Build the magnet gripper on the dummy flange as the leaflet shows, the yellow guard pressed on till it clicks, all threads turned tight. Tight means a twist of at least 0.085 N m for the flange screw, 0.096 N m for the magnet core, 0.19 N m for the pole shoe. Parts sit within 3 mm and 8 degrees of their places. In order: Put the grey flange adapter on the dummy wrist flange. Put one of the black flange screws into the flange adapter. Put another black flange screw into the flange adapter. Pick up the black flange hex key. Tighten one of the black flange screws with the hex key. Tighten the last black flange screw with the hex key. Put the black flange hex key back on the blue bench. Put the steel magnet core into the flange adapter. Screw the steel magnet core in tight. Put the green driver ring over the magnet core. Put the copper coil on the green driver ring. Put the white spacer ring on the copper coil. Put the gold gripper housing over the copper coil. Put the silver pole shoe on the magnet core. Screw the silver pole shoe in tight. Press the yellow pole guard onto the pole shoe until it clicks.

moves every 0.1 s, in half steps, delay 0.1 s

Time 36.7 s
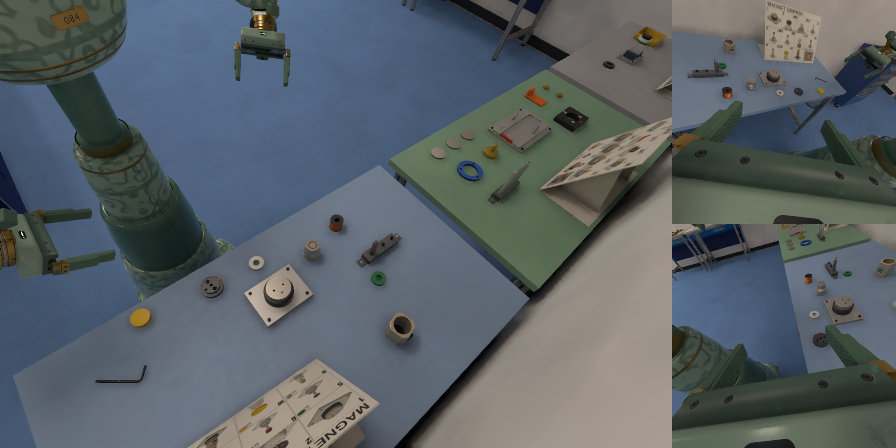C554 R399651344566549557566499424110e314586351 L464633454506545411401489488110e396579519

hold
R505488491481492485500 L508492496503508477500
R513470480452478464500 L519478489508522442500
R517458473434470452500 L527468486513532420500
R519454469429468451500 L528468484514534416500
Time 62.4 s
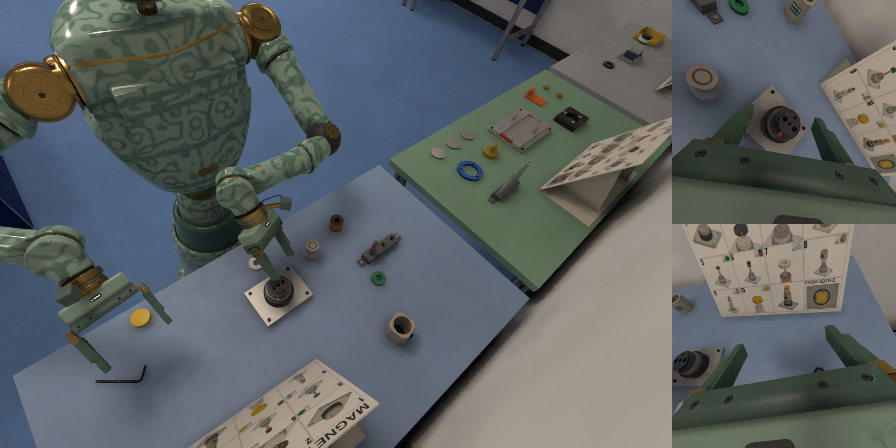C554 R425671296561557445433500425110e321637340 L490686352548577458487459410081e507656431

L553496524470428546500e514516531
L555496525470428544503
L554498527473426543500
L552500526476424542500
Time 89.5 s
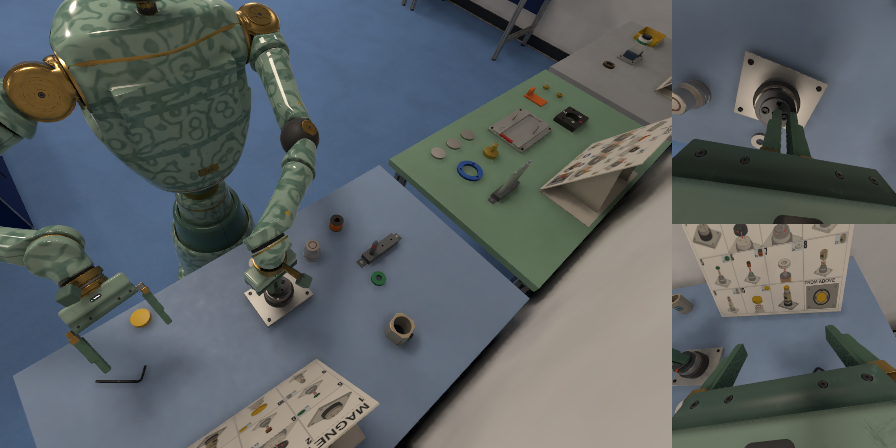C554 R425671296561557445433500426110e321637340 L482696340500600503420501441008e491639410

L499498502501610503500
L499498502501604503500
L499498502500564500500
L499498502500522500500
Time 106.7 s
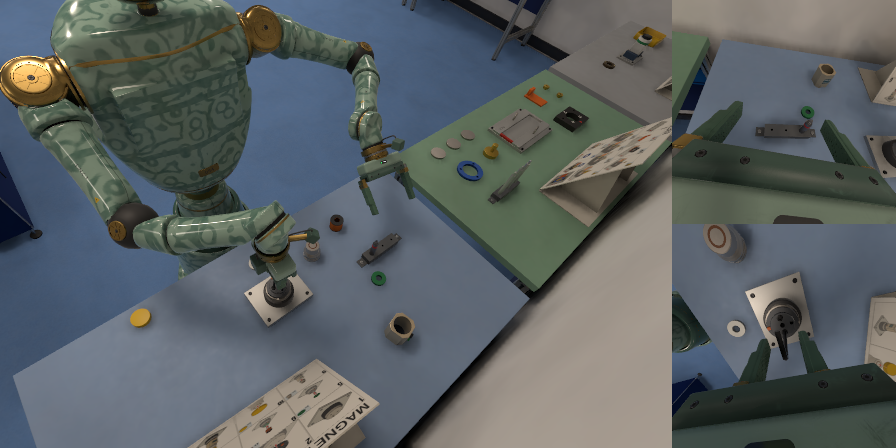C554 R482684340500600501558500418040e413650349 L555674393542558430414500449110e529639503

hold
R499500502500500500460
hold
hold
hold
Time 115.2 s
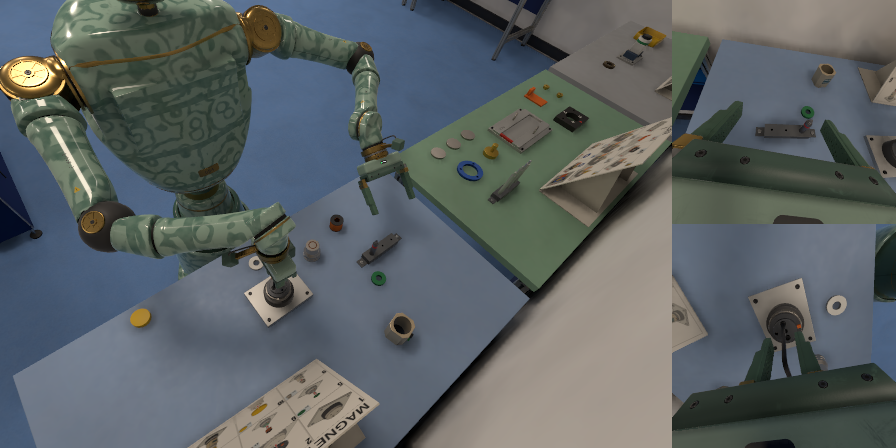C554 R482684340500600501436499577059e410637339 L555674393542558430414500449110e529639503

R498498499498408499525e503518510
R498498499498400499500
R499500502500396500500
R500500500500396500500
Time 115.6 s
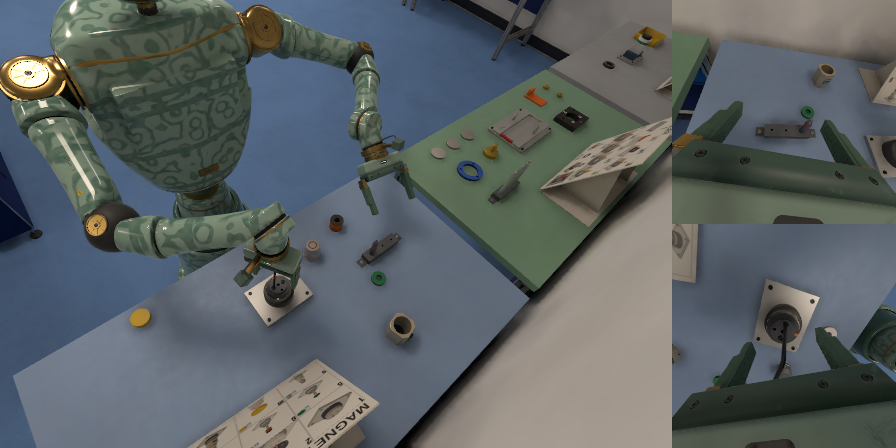C554 R482684340500600501401500514084e411640341 L555674393542558430414500449110e529639503

R500500500498398499500
R500500500498398499500
R499498502500398500500
R499500502500398500500
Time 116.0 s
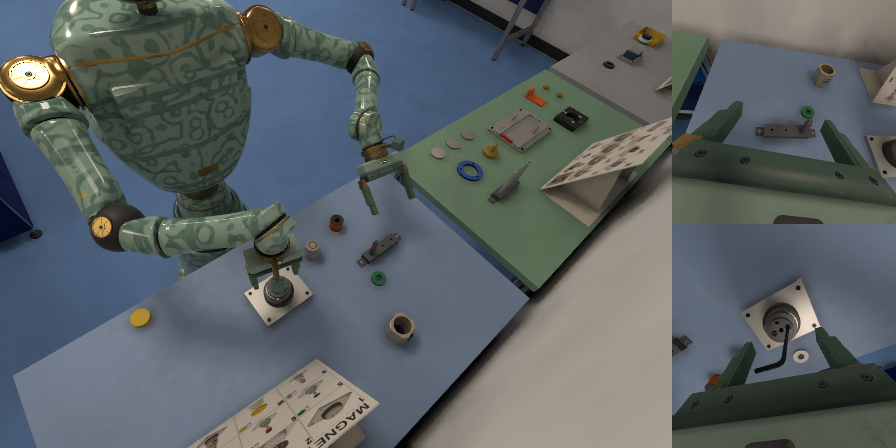C554 R482684340500600501420500440084e411643343 L555674393542558430414500449110e529639503

R500498500498398499500e504518512
R500498500498398499500
R497500501500396500500
R498500499500398500500
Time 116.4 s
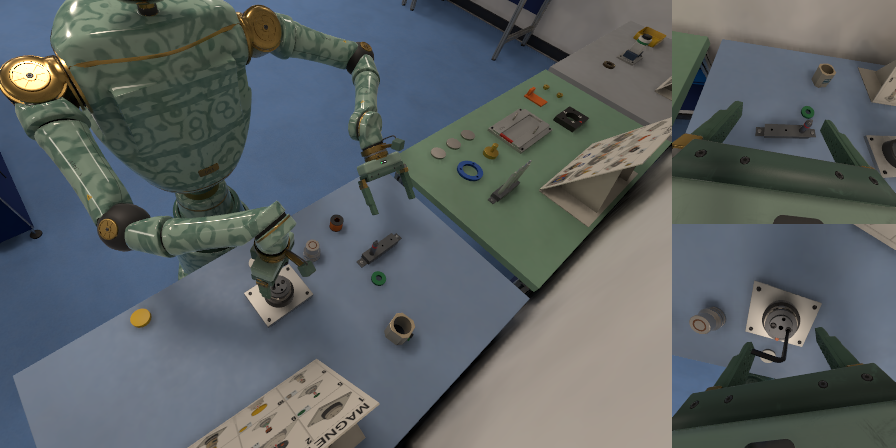C554 R482684340500600501487501401084e412646345 L555674393542558430414500449110e529639503

R500500500500398500460
R499500502500398500460
R499498502500422500467
R500498500500462500500
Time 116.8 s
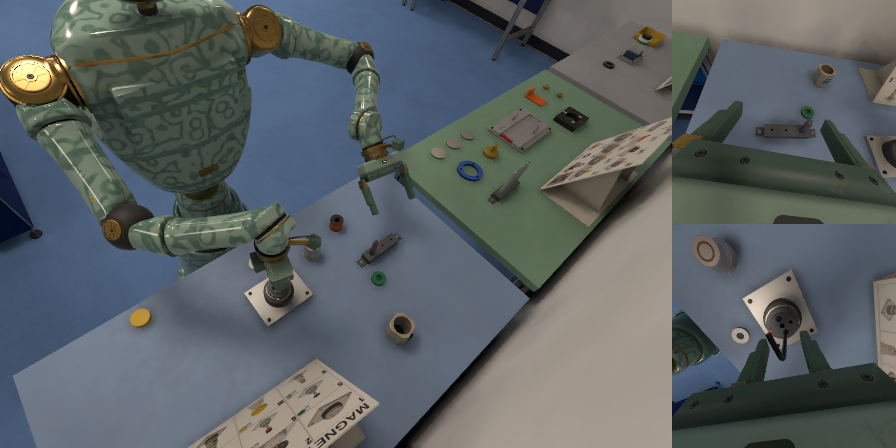C554 R482684340500600501555501416040e413647347 L555674393542558430414500449110e529639503

hold
hold
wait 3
R497500501500500500460
hold
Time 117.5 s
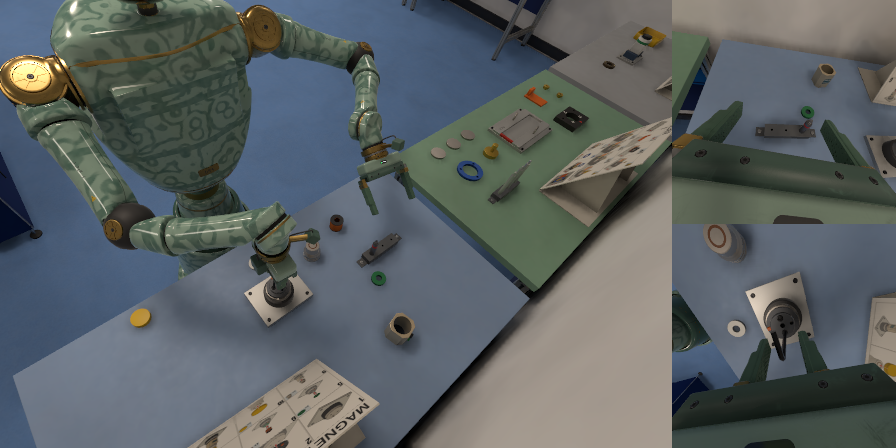C554 R482684340500600501558501419040e413648347 L555674393542558430414500449110e529639503

hold
hold
R500498500500508500500
R501498498500548500500
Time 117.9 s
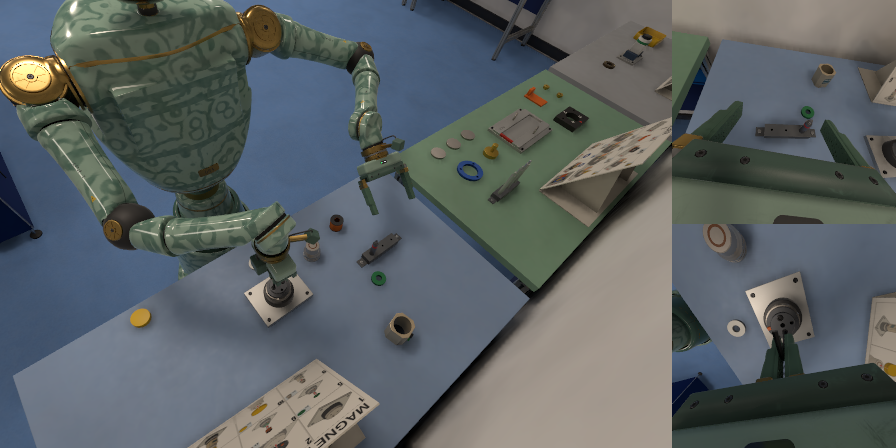C554 R482684340500600501558501418004e413647347 L555674393542558430414500449110e529639503

R501500496500592500500e500494496
R500500494500610500500
R498500493500612500500
R498500495500614500500
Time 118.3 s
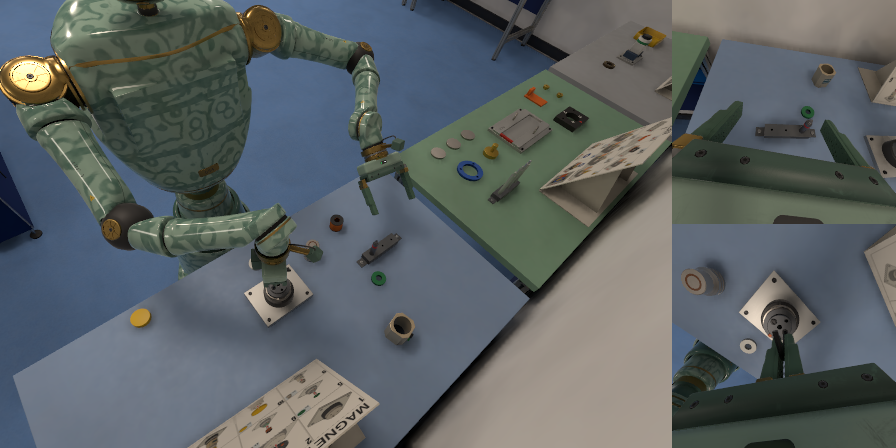C554 R482684339500600501494501400004e412645345 L555674393542558430414500449110e529639503

R496500494500614500500
R495500496500612500500
R494500498500614500500e495492492
R494500498502614501500
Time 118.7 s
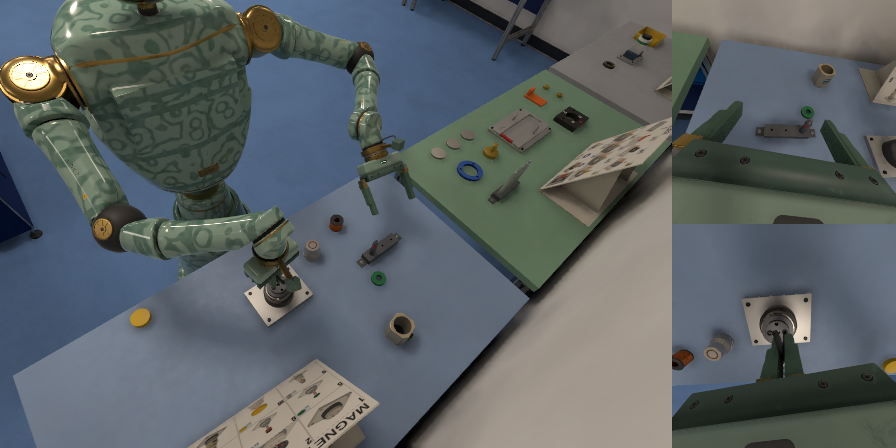C554 R482684338500600500420501440004e411643343 L555674393542558430414500449110e529639503

R494500500502612501500
R493500502502614501500
R492500504502614501500
R494500504502614501500
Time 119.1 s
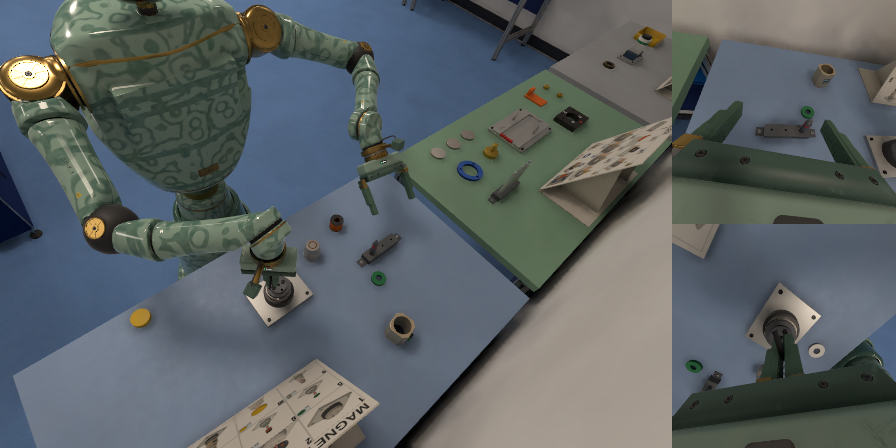C554 R480684337500600500403500523004e409640340 L554674393542558430414500449110e529639503

R494500504502614501500
R495500507502614501500
R497500507502612501500e494490493
R499500508500612500500e496490494
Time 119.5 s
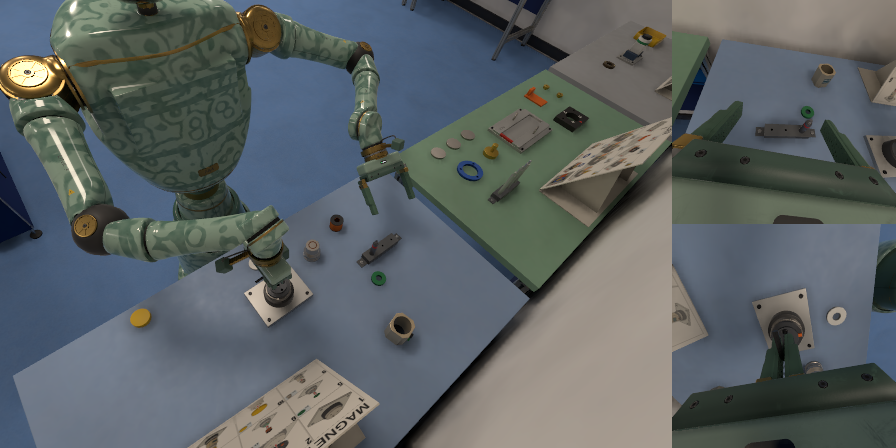C554 R479684338500600501454499589004e407637337 L554674393542558430414500449110e529639503

R499500508501612498500e496486492
R502500507503614499500e498486495
R502500507503614499500
R504500506500612500500
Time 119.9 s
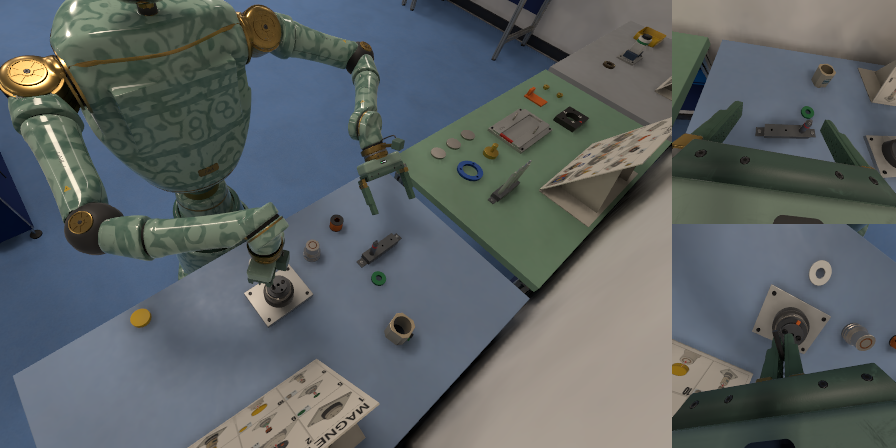C554 R479684340500600501538499592004e407633336 L554674393542558430414500449110e529639503

R504500506500614500500
R505500504501614498500
R505500504501604498500
R504500501501566498500
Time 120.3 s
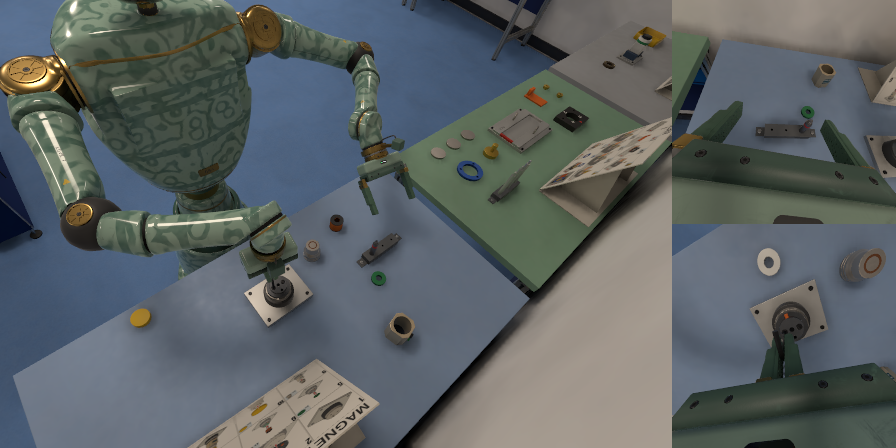C554 R480684341500600500595500531004e408628336 L555674393542558430414500449110e529639503

hold
hold
hold
R500500500500500500526
